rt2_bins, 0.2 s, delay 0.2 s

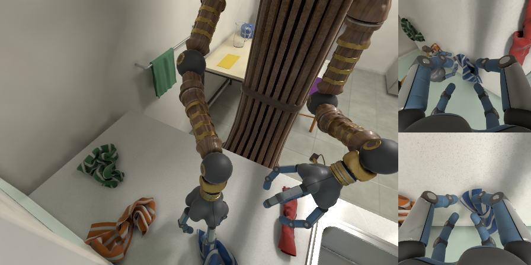R 762 126 980, 26 3 -97, 58 79 18, 51, tips 0 -36 179, 35 0 179, 0 35 179, -35 0 179. L 597 285 1109, 44 -47 -76, -71 33 -62, 79, tips 0 49 179, 50 0 179, 0 -50 179, -49 0 179. Camera 936 250 1701, -53 -40 -75, -61 79 0

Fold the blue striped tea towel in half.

0 130 128 119 128 128 128 187 128 128 128 128 128 128 128 128 128 128 128 128 128 128 128 128 128 128 152 128 128 128 128 128 128 128 128 128 128 128 128
